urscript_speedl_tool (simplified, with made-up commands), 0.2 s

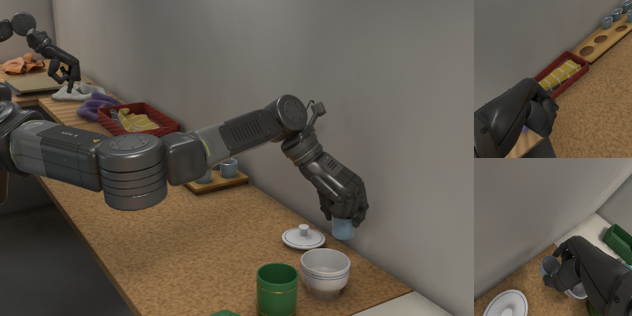R 197 501 1013, 13 98 18, 82 0 -58, 23, tips 15 20 124, 15 71 125, 6 45 62, -11 42 56, -22 42 51. L -504 450 1772, 3 99 -10, -94 0 -34, 0, tips 21 -44 81, 17 -48 125, 6 -43 74, -10 -40 66, -22 -39 60. Base. Camera 602, 0 35 94, 100 0 0

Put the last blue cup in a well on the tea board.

right: speedl(in_tool([0.053, -0.154, -0.004, 0.02, 0.00, -0.06]), a=5)
right: rq_move(234)
right: set_thumb([0.000, 0.000, 0.000])
right: set_index([0.000, 0.000, 0.000])
right: set_middle([0.000, 0.000, 0.000])
right: set_ring([0.000, 0.000, 0.000])
right: set_little([0.000, 0.000, 0.000])
left: speedl(in_tool([0.000, 0.000, 0.000, 0.00, 0.00, 0.00]), a=5)
left: rq_move(255)
left: set_thumb([0.000, 0.000, 0.000])
left: set_index([0.000, 0.000, 0.000])
left: set_middle([0.000, 0.000, 0.000])
left: set_ring([0.000, 0.000, 0.000])
left: set_little([0.000, 0.000, 0.000])
set_base([0.000, 0.000, 0.00])
